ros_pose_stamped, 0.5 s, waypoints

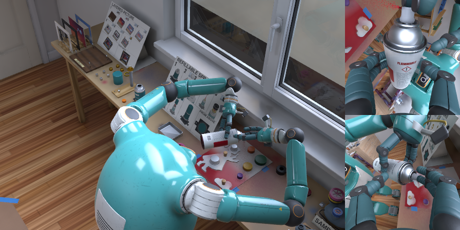R 442 -23 300, -28 86 -43, 93 13 -35, 60, tips 0 -39 145, 12 38 146, -12 39 147. L 395 31 270, -64 -49 -59, -33 -52 79, 59, tips 0 38 145, 12 -37 147, -12 -38 147. Base. Camera -557 -831 1562, 45 58 -68, 78 -62 -1
right_pose: {position: {x: 0.4416, y: -0.0234, z: 0.3005}, orientation: {x: -0.623, y: -0.573, z: -0.222, w: 0.484}}
right_gripper: {position: 0.0604}
right_thumb: {thumb_x: 0.0000, thumb_y: -0.0391, thumb_z: 0.1455}
right_index: {index_x: 0.0115, index_y: 0.0377, index_z: 0.1462}
right_middle: {middle_x: -0.0115, middle_y: 0.0390, middle_z: 0.1466}
left_pose: {position: {x: 0.3953, y: 0.0315, z: 0.2701}, orientation: {x: 0.839, y: -0.304, z: -0.241, w: 0.382}}
left_gripper: {position: 0.0588}
left_thumb: {thumb_x: 0.0000, thumb_y: 0.0385, thumb_z: 0.1454}
left_index: {index_x: 0.0115, index_y: -0.0369, index_z: 0.1465}
left_middle: {middle_x: -0.0115, middle_y: -0.0379, middle_z: 0.1470}
base: {forward: 0.0000, left: 0.0000, turn_left: 0.000}

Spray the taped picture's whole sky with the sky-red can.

right_pose: {position: {x: 0.4532, y: -0.0297, z: 0.2990}, orientation: {x: -0.622, y: -0.581, z: -0.206, w: 0.484}}
right_gripper: {position: 0.0451}
right_thumb: {thumb_x: 0.0000, thumb_y: -0.0396, thumb_z: 0.1454}
right_index: {index_x: 0.0115, index_y: 0.0380, index_z: 0.1462}
right_middle: {middle_x: -0.0115, middle_y: 0.0132, middle_z: 0.1417}
left_pose: {position: {x: 0.4198, y: 0.0188, z: 0.2684}, orientation: {x: 0.837, y: -0.301, z: -0.228, w: 0.395}}
left_gripper: {position: 0.0439}
left_thumb: {thumb_x: 0.0000, thumb_y: 0.0035, thumb_z: 0.1344}
left_index: {index_x: 0.0115, index_y: -0.0085, index_z: 0.1394}
left_middle: {middle_x: -0.0115, middle_y: -0.0082, middle_z: 0.1396}
base: {forward: 0.0000, left: 0.0001, turn_left: 0.000}
